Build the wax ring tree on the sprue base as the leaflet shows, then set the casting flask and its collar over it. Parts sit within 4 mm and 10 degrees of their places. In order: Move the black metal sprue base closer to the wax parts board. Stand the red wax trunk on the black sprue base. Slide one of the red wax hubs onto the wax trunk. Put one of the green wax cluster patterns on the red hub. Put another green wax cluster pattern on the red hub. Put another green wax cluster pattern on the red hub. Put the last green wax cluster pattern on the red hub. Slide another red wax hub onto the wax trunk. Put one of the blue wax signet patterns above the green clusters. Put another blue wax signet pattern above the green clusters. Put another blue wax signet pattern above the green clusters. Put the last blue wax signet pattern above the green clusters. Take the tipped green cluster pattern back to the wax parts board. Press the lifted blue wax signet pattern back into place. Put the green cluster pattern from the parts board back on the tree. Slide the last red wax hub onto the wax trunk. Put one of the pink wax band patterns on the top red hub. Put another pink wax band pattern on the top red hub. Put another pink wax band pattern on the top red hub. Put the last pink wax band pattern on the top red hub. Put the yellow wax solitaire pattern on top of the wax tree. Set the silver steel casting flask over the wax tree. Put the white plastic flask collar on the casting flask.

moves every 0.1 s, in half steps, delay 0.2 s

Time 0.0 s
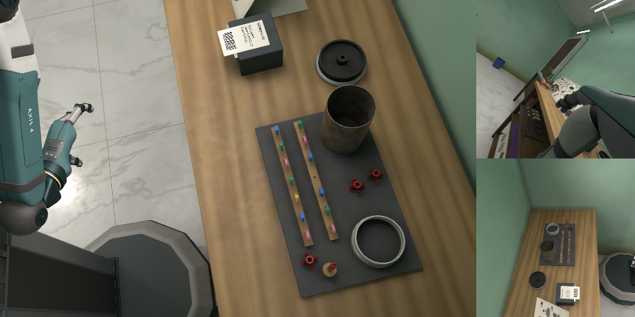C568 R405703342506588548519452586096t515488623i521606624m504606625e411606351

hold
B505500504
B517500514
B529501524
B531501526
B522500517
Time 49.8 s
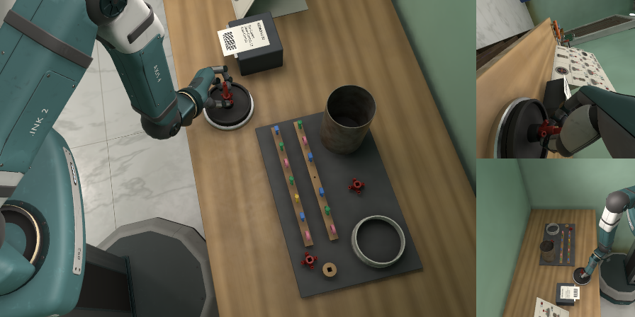C568 R481723375555583513507481598015t516528625i520555625m504562611e454595340

hold
Rt500495500i499503500m500501502
Rt500499500i500503500
Rt500502500i501503500
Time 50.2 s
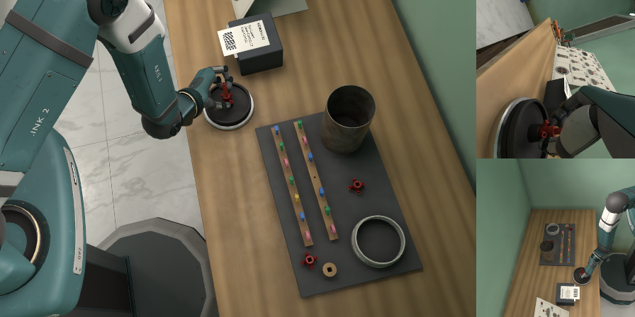C568 R481724375555583512507481598023t516522625i519558625m504563613e454595340

Rt500504500i501503500m500501502
Ri501503500
Ri501503500
Rt500502500i501503501m500501502
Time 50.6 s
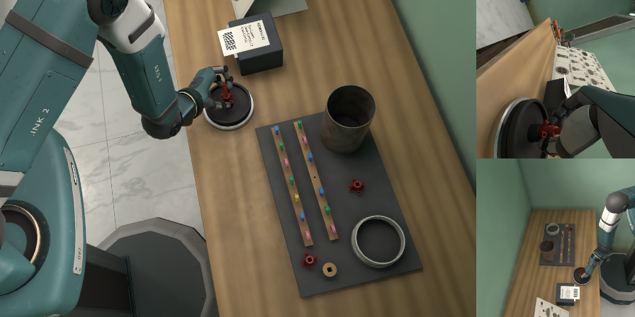C568 R481724375554583513507481598023t516524625i520561625m504565616e454595340

Rt500503499i500502500
Rt500504499m500501502
R500496500t500504499m500502502
R500484500
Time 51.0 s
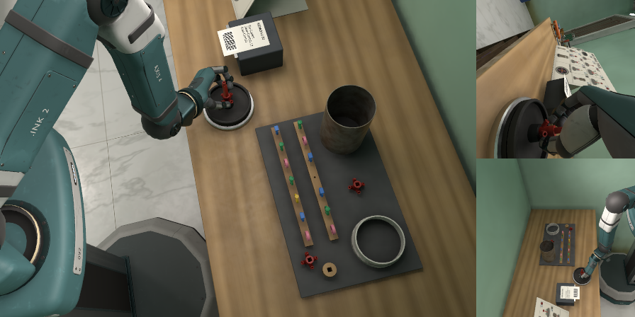C568 R481723375554583512507481598023t516526624i521564625m504566618e454595340

R500468502m500502502
R500448502t499502500
R500434500m500502501
R500436498m500502501
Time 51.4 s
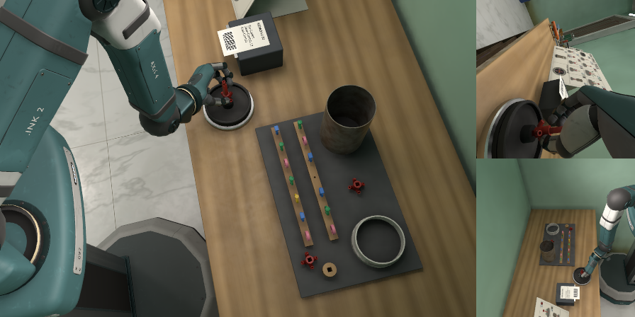C568 R481717375554583513507481598023t516528624i521564625m504568620e452588338

R500446498t500498500
R502460500m500501501
R502474500m500501501
R500488500
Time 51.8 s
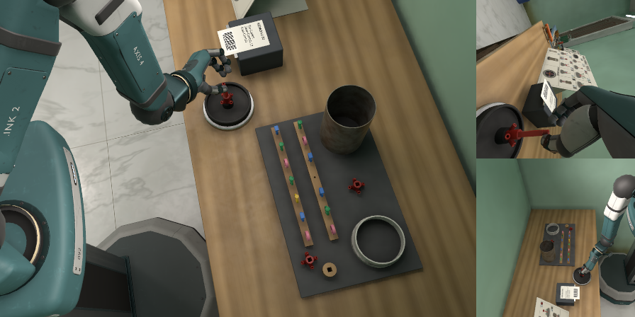C568 R481704375554583513507481598025t515527624i521564625m504570621e449577333

R500496500m500501501
Rm500501501
hold
Rt501499500i500501500
Rt500495501i501507502m500502501
Rt500484502i502520503m500511503
Rt500472502i502529502m501523504
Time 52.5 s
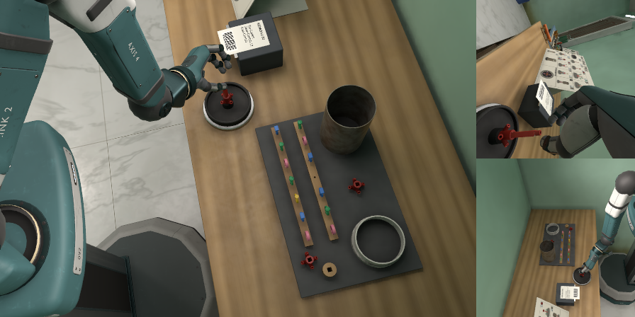C568 R481703375554583513507481598028t516526624i521566625m504572623e448576332

Rt500468499i502534498m502529502
Rt500475497m502525500
hold
Rt500494498
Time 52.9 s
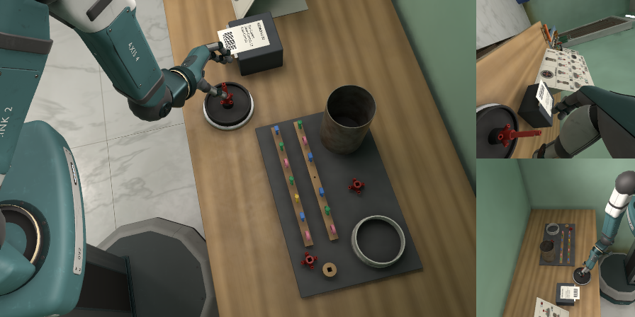C568 R481703375554583513507481598085t515497626i523598627m505596627e448576332

hold
R502500498t500505501i500495500m500494499
R511502491502506504500t500516501i500488500m500488499
R522506480503512508500t500516501m500489500
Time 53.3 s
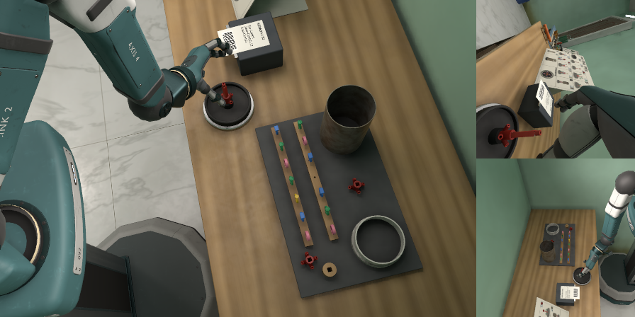C568 R481703375554583513507481598096t515488623i523604625m506606626e448576332

R534510470505520514500t500513500m500488500
R543514463505526518500t500511500i501492499m500488500
R545518459507530521500t500514500i501488500m500488500
R545520457507530521500t500514500i500487500m500488500
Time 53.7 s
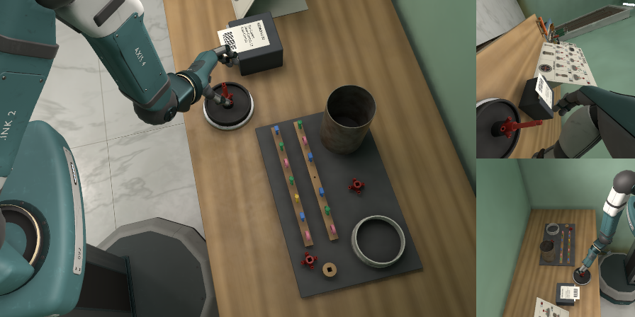C568 R487706369548588508523479595069t515506624i524591625m506590625e453576329

R545520455507530519500t500511500i500488500m500488500
R546520453509532519500t500509500i500488500m500488500
R546522453509532519500t500508500i500488500m500488500
R544522451507532519500t500499500i500499500m500499500
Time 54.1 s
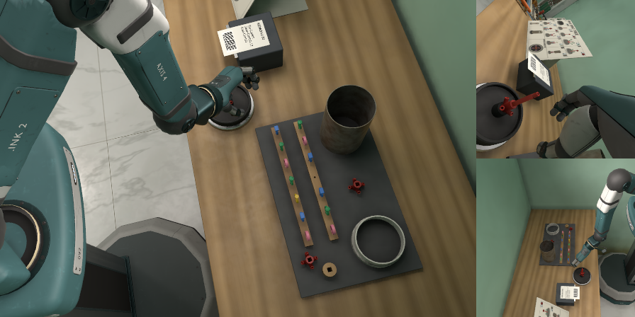C568 R496710360535594503547479586039t515521625i524575625m506575625e460578324

R542518453509532519500t500504499i499498500m500497499
R541516455509532519500t500503500i500496500m500496500
R539514457509532519500i500495500m500495500
R537512461509530517500t500503500i500496500m500496500
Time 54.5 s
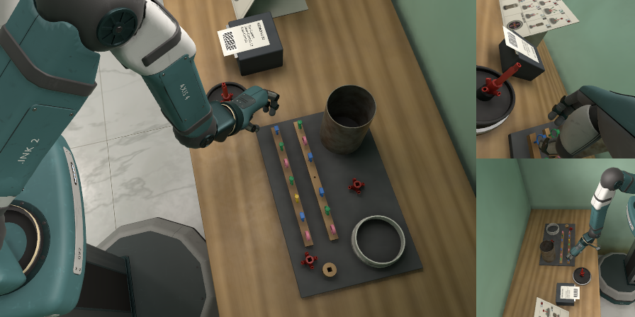C568 R504715352523597503566482573031t515524624i524570625m506571625e467581319

R528512468507524515500t500503499
R524512474505520510500t499500500m501500500
R515516481506514506500t500503500i500498500m500499500
R509518489504508504500t500506499i500497499m500497499
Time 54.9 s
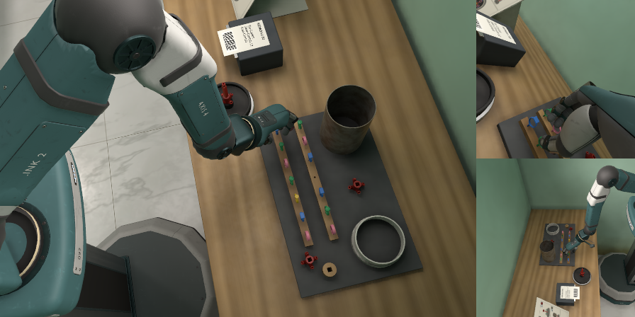C568 R510717345512599505581487557022t516529624i524565625m506566625e471582314

Rt500500501i500501500m500499500
R502504498t500498500i500501500m500501500
hold
hold
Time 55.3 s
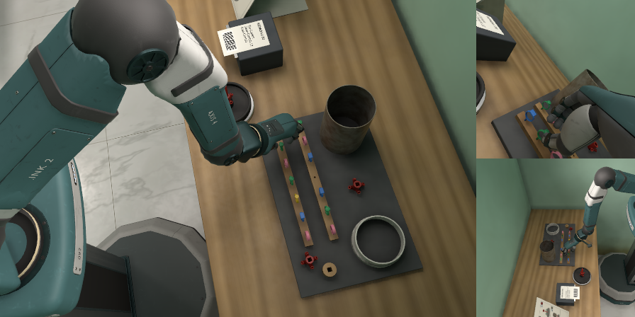C568 R512720343509599506585489552018t515531624i524564625m506564625e472584314

R500502498504504502500
R500506498506508504500
R500516500506506502500
R500526500
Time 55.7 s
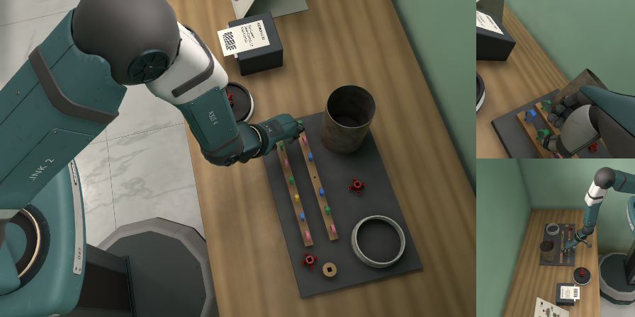C568 R512721343509599508586489550022t515528624i524565625m506566625e473585314

R500526500
R502520500
hold
hold
